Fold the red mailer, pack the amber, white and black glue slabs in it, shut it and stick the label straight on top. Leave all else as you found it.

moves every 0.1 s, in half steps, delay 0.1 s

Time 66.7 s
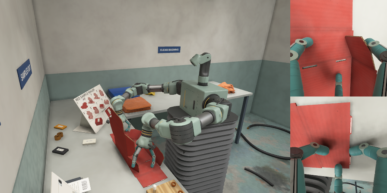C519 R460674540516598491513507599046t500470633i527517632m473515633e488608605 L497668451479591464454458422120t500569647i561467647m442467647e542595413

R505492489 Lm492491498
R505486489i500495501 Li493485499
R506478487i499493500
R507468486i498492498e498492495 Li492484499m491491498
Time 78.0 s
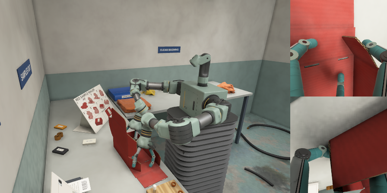C519 R476672512466592479458465416015t500485633i514508633m487507632e484595589 L497669452480591464455459421110t500564647i554472646m441473646e541596413

Rt500506495i489493492m510495493 L506448492498498504500i498499500m503498500
Rt500510491i482490486m515492487 L512448499t500491500i488505500m511505501
Rt500510493i484491488 L512456503t500483500i478512499m521510500
Rm512495491 L506462505503504504500t500473498i467519495m533518496
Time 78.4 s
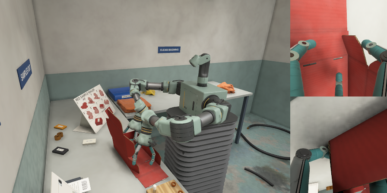C519 R476672512466592479458465416009t500487631i513508632m491503630e484595589 L497662449480591463457458420107t500562647i552470647m446469647e543591412

Ri484490487m510499494 L503468508505508504500t500475497i471517494m529516494
Rm509500494 L498470510507512508500t500507500i512493501m491495500
L496474513507512508500t500514501i520489503m483490502
Ri484489487 L492474521507512508500
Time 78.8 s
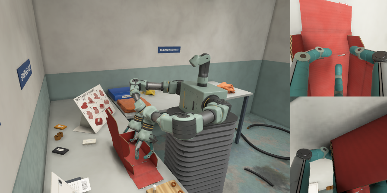C519 R476672512466592479458465416007t500489630i513509632m493500628e484595589 L497657450476591466455458421047t500537645i524486644m474485644e545588411

L488476525507512508500t500502500i506496500m494497500
L486476529507512508500
Rm509501495 L485478532509512509500t500495500i496502500m503502500
L483480536509512509500t500495499i493504499m507504499
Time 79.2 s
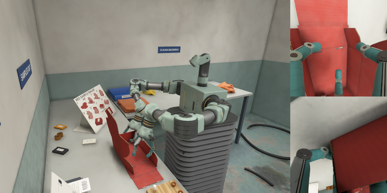C519 R476672512465592479458465416007t500489630i513509632m493500628e484595589 L495653454470591472451460422085t500550647i543475647m456475647e545588410

L482480538507512508500t500499500i499501500m501500500
Ri485488486 L478482541507512508500t500497500i497502500m504502500
L478482541507512508500t500488499i487508498m513508498
L478484542509512509500t500495498i496503496m504503497
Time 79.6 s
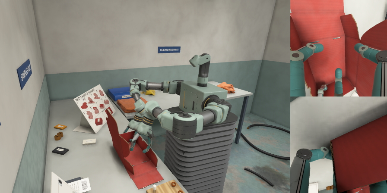C519 R476672512465592479458465416007t500489630i513509632m493500628e484595589 L492650460464591478448461424077t500547646i540477647m460477646e544588411

Ri485487486m510502495 L478484542508512511500t500495495i496502494m504502494
L478486542508512511500t500499495i501499495m499499495
L476486542508512511500t500494498i493504498m507504498
L477488540509514509500t500500499i501500499m499499499
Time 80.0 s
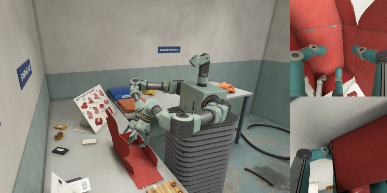C519 R476672512465592479458465416007t500489630i513508632m493500628e484595589 L487648468458589485445462426060t500539642i533481641m467481641e542589413

L477488540510516511500t500498496i498502494m503501494
Rm510503496 L478490541512518512500t500498494i500500494m500500494e498516499
L477490540513520515500i498501494m502501494
L476490542515522516500t500498496i497502496m503502496
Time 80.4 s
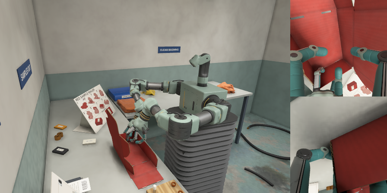C519 R476672512465592479458465416007t500489630i513508632m493500628e484595589 L483646475451587494441462429053t500536638i530483637m471483637e541591414

Ri485486485m510504496 L473490543515522516500t500493496i496502497m504502497
L472492544515522516500t500493497i496502498m504502498
L471492546515522516500t500491498i496502499m503502499
L470492548515522516500i496502500m504503500
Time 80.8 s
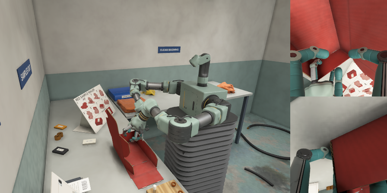C519 R476672512465591479458465416007t500489630i513508632m493500628e484595589 L478645482444583508435462434044t500529633i526485632m474485633e541595414

L468492549515522516500t500494500i496502500m504503500
Ri484485484m510505497 L466492548515520516500i496502500m504502500
L465494550515520516500t500497500i496502500m504502500
L464494552515522516500t500498500i496502500m504502500
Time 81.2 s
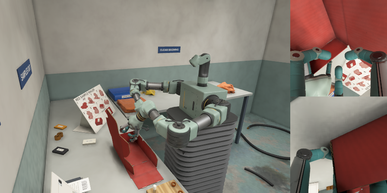C519 R476672512465591479458465416007t500489630i513508632m493500628e484595589 L472643490439576522431462439033t500522633i522487632m478487632e540601415

Rt500508493i483484481m511504495 L463494553515522516500t500498500i496502500m504502500
Rt500510492i481483478m513503493 L463496553515522516500t500497500i496502500m504503500
Rt500512491i479482476m515502491 L461496554515520516500t500497500i496502500m504503500e489538523
L460496556515522516500t500496500i496502500m504503500
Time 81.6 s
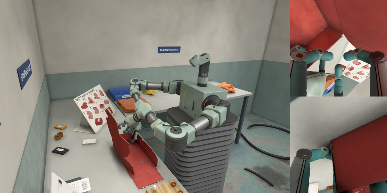C519 R476672512465591479458465416007t500489630i513508632m493500628e484595589 L465643500436569535427461445024t500520633i518490632m482490633e538608418

L464496552513520515500t500496500i496503500m504502500
L477498534t500496500i496503500m504502500
Rm515503492 L490498517t500499499i498501499m502501499
Lt500495496i493504495m507504495
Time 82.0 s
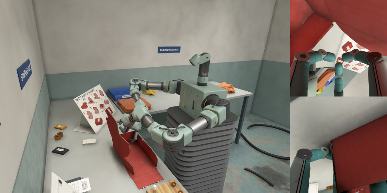C519 R476672512465591479458465416007t500489630i513509632m493500628e484595589 L459642508436561547424458450014t500515633i513492632m487493633e536613422

Lt500500499i499500500m501500500
Lt500497499i495503498m505503498
Lt500495498i493504496m507504496
Lt500501502i502499502m498499502
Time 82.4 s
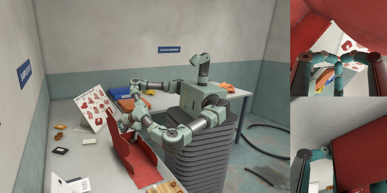C519 R476672512465591479458465416006t500489630i513509632m493500628e484595589 L459642509436560548424458450008t500513631i510494631m490494631e536614423

L504496500t500502502
L507496499
Ri480481476m515504493 Lt500501501
hold
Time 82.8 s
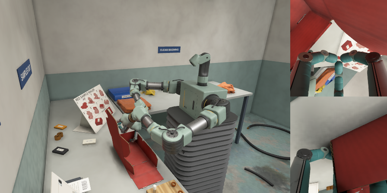C519 R476672512465591479458465416006t500489630i513509632m493500628e484595589 L459642509436560548424458450009t500513632i511494632m489494632e536614423

hold
L495500511500504500500m501500500
L490506522500508500500t500497498i496502497m504502497
L488512525500510500500t500496500i497502500m503502500
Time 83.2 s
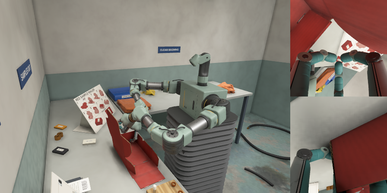C519 R476672512465591479458465416006t500489630i513508632m493500628e484595589 L459642509436560548424458451010t500513633i511493633m489494633e536614423

Rt500511491i480481475m515505493 L490518522500510500500t500495500i496502500m504502500
L494526513i497502501m503502501
L499532506500504500500t500496500i496502500m504502500
L502530501t500495500i496502500m504502500
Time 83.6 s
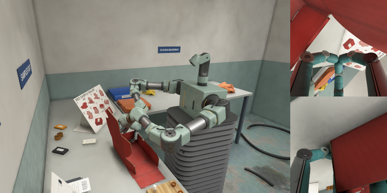C519 R476672512465591479458465416006t500489630i513508632m493500628e484595589 L457645513439560551421458455002t500509632i508495632m492496633e534615426

Rm515506494 L502524501t500496497i494503495m506504495
L503520499t500497498i496502497m504503497
L504518502i496503497m505503497
Ri479481474m515507494 L504522500
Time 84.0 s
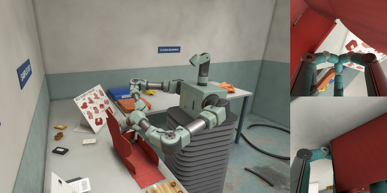C519 R476672512465591479458465416006t500489630i513508632m493500629e484595589 L456650513439560552421458456000t500507633i506496632m493496633e535619426

L502526501
L502532501
L500538500m504502497
L500544500i499501498e507528503
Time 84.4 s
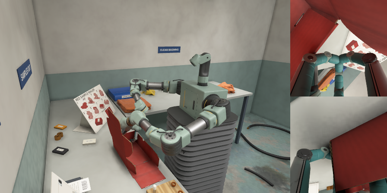C519 R476672512465591479458465416006t500489630i514508632m493500629e484595589 L457651513439561551421458456000t500508633i504497633m493497634e535619427

L500548500t500497498i499500498
Rt500510492i478481473 Li500499498
L499546502m505501497
Lt500497498m505501497
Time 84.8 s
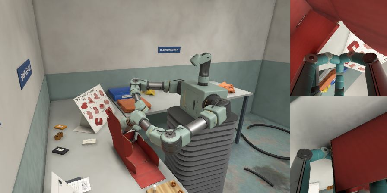C519 R476672512465591479458465416006t500489630i514507632m493500629e484595589 L457651513440562550420458457000t500509634i503498633m491498634e534618427

Li501498498
Ri478481471m514508494 Lm504501497
Lt500498498i502497498
hold
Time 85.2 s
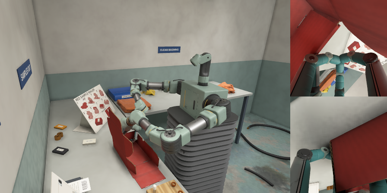C519 R476672512465591479458465416006t500489630i514507633m493501629e484595589 L457652513440563550420458457000t500509633i502498633m491498634e534617427

Lt500498498
Lm504500497
Li503496499m504500498
L499524502t500498499
